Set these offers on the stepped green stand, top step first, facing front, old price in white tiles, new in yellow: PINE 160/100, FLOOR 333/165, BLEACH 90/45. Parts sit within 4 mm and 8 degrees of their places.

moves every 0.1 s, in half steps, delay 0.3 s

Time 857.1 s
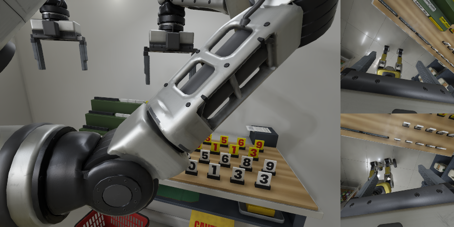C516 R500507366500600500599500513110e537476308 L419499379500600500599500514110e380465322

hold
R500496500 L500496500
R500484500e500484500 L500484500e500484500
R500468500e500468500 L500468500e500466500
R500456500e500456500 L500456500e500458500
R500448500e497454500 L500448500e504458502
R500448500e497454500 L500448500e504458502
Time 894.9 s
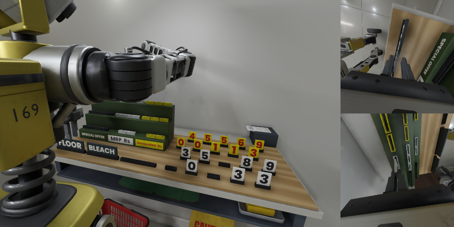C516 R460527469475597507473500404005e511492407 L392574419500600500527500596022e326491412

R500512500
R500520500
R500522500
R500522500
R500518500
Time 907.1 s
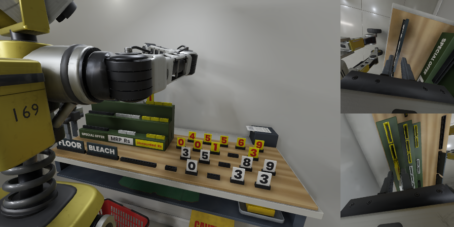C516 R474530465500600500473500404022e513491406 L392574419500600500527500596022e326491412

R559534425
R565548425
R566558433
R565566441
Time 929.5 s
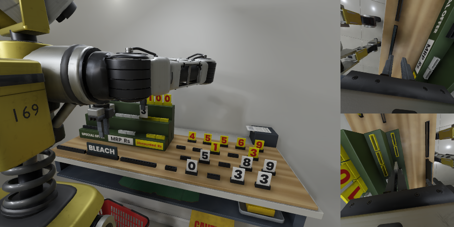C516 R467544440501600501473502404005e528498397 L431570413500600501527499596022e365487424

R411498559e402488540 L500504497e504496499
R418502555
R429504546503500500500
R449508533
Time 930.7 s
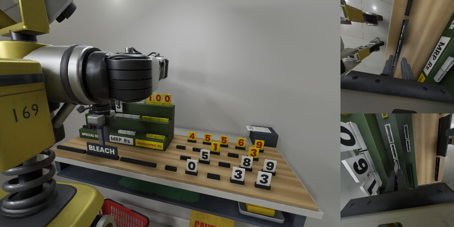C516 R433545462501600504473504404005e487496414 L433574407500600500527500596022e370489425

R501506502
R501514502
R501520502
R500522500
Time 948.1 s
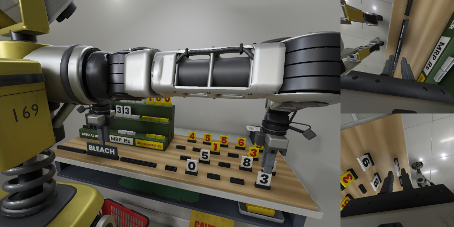C516 R580574367500600500473500404022e546496307 L433574408500600500527500596022e370489425

hold
R500504500
hold
R500500500500500500478
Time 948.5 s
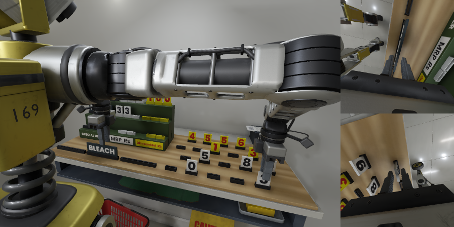C516 R580581366500600499473499404022e547497309 L433574408500600500527500596022e370489425

hold
hold
hold
R500492500
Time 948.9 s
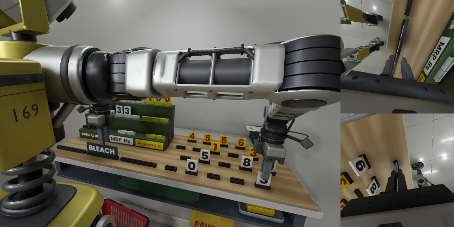C516 R580581366500600499473499404005e547497309 L433574408500600500527500596022e370489425

R500478500
R494454502
R487428509e489496478
R470416520501500502500e490502479
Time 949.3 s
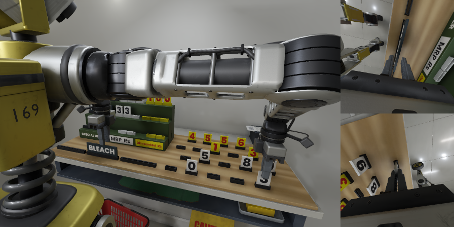C516 R580580367500600499473499404005e547497309 L433574408500600500527500596022e370489425

R452420536
R434434549500500500500
R422448557
R416458559
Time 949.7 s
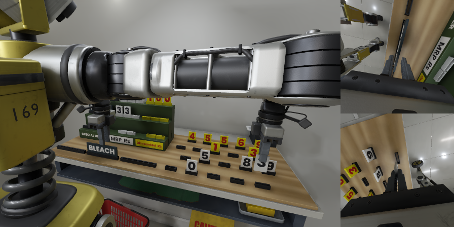C516 R575565370500600500473500404005e545496305 L433574408500600500527500596022e370489425

R415466560501500502500
R414472563
R414476563
R412480563502500499500
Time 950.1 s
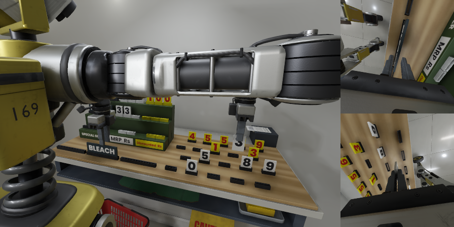C516 R559554382500600500473500404005e547496309 L433574408500600500527500596022e370489425

R412482563
R412484563
R412486563501500502500
R410488564
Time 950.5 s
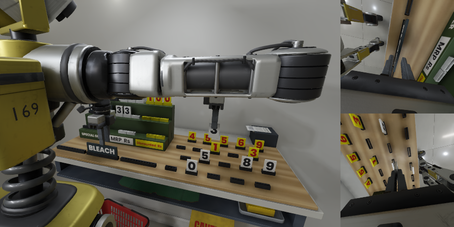C516 R540548395501600501473501404005e552497322 L433574408500600500527500596022e370489425

R410490564
R413492564
R413492564e479506608
R411492566503500500500e469500606
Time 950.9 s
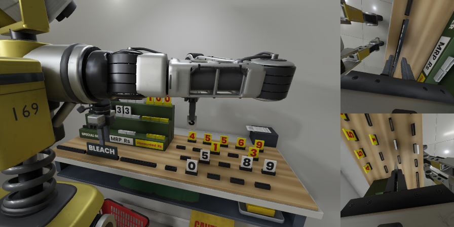C516 R520546409501600502473502404005e554501342 L433574408500600500527500596022e370489425

R410492564
R412496563
R412496563
R410496564
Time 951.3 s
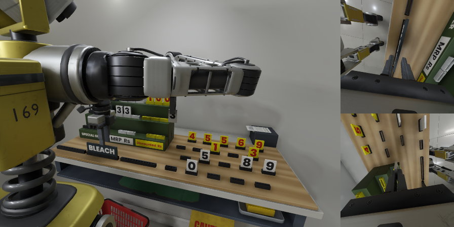C516 R501544423501600502473503404005e549502366 L433574408500600500527500596022e370489425

R410498564503500500500
R410500564
R411500566e420490569 Le500502500
R416502562
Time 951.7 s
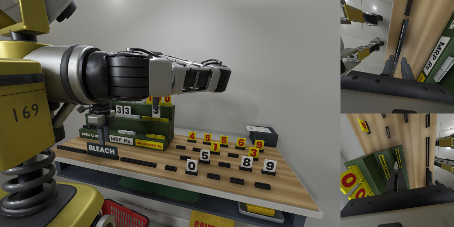C516 R482543437501600502473502404005e537503387 L433574408500600500527500596022e370489425

R424502555
R440506541
R461508528503500500500
R481508514
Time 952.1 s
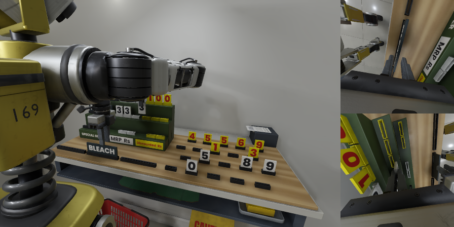C516 R463543450501600503473503404005e520502403 L433574408500600500527500596022e370489425

R494504505
hold
hold
R500506500
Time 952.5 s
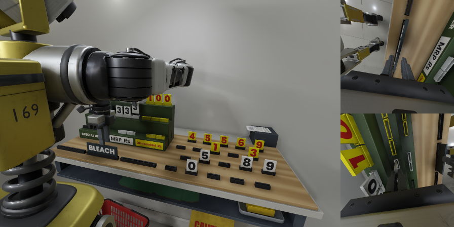C516 R456545455501600504473504404005e510502408 L433574408500600500527500596022e370489425

R500514503
R500520503
R500522500
R500522500
R500518500
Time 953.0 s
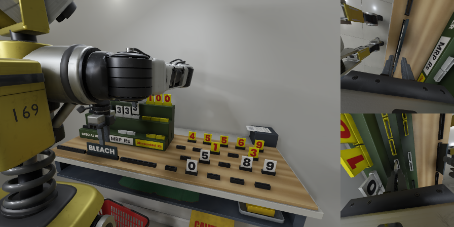C516 R456546456501600504473504404005e510503408 L433574408500600500527500596022e370489425

R500512500
hold
hold
hold
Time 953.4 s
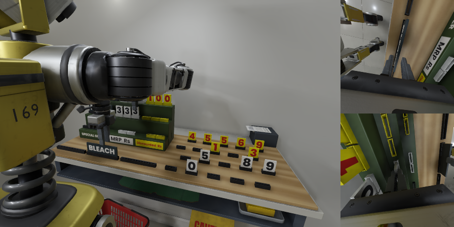C516 R456550456501600504473504404005e510505408 L433574407500600500527500596022e370489425

R500498500500500500517
hold
hold
hold
R500492500
